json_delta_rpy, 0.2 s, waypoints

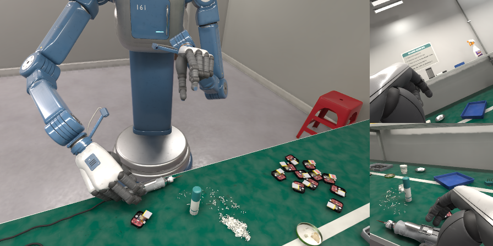R 860 -29 38, -15 56 -81, 92 38 10, 51, tips 22 31 176, 33 102 177, 9 104 177, -14 57 93, -30 56 84. L 685 137 295, 74 -3 -67, -65 -25 -72, 48, tips 21 -19 177, 21 -115 178, 9 -62 105, -14 -57 94, -31 -55 84. Camera 1395 39 654, -82 11 -56, 8 99 7

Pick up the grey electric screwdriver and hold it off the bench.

{"right": {"position": {"x": -0.9, "y": 3.4, "z": -9.5}, "rotation": {"roll": 0.0, "pitch": -0.2, "yaw": 0.3}, "grip": 0.40, "thumb": {"thumb_x": -0.8, "thumb_y": -1.4, "thumb_z": 0.3}, "index": {"index_x": 0.0, "index_y": 2.0, "index_z": -0.2}, "middle": {"middle_x": -0.2, "middle_y": 0.2, "middle_z": 0.6}, "ring": {"ring_x": 0.4, "ring_y": -0.1, "ring_z": 0.3}, "little": {"little_x": 0.0, "little_y": -0.1, "little_z": -1.2}}, "left": {"position": {"x": 0.0, "y": -0.2, "z": 0.1}, "rotation": {"roll": -0.2, "pitch": 0.0, "yaw": -0.2}, "grip": 0.36, "thumb": {"thumb_x": 0.0, "thumb_y": 0.1, "thumb_z": 0.0}, "index": {"index_x": 0.4, "index_y": -0.2, "index_z": -0.2}, "middle": {"middle_x": 0.0, "middle_y": -0.3, "middle_z": 0.4}, "ring": {"ring_x": 0.1, "ring_y": 0.2, "ring_z": 0.5}, "little": {"little_x": 0.3, "little_y": 0.0, "little_z": -0.3}}}
